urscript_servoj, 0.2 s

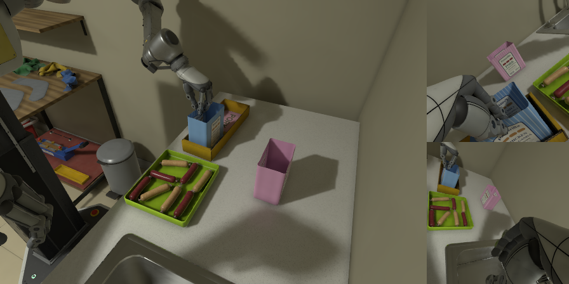R joints 35 61 -27 127 69 -73 14, 579 -238 271, 0 0 -100, 70 71 0, 31, tips 15 27 134, 25 74 136, 6 74 135, -11 75 132. L joints 36 79 -70 124 16 -47 82, 570 346 135, 9 -1 -100, -99 7 -9, 0, tips 17 -42 136, 26 -56 136, 7 -55 137, -12 -52 132. Torso joints 916. Base. Camera 929 -298 607, -33 69 -64, 91 42 -1
servoj([0.6161, 1.0684, -0.4797, 2.2145, 1.1969, -1.2763, 0.2440]) # right
rq_move(179) # right
set_thumb([0.015, 0.027, 0.134]) # right
set_index([0.025, 0.074, 0.136]) # right
set_middle([0.006, 0.074, 0.135]) # right
set_ring([-0.011, 0.075, 0.132]) # right
servoj([0.6272, 1.3872, -1.2236, 2.1559, 0.2739, -0.8180, 1.4244]) # left
rq_move(255) # left
set_thumb([0.017, -0.042, 0.136]) # left
set_index([0.026, -0.056, 0.136]) # left
set_middle([0.007, -0.055, 0.137]) # left
set_ring([-0.012, -0.052, 0.132]) # left
set_torso([0.916])
set_base([0.000, 0.000, 0.0000])

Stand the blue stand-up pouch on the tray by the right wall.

set_thumb([0.015, 0.028, 0.134]) # right
set_ring([-0.011, 0.074, 0.131]) # right
servoj([0.6334, 1.3815, -1.2302, 2.1474, 0.2957, -0.8152, 1.4107]) # left
rq_move(254) # left
set_thumb([0.017, -0.047, 0.133]) # left
set_index([0.024, -0.058, 0.136]) # left
set_middle([0.007, -0.058, 0.135]) # left
set_ring([-0.012, -0.058, 0.132]) # left
set_base([0.000, 0.000, 0.0002])
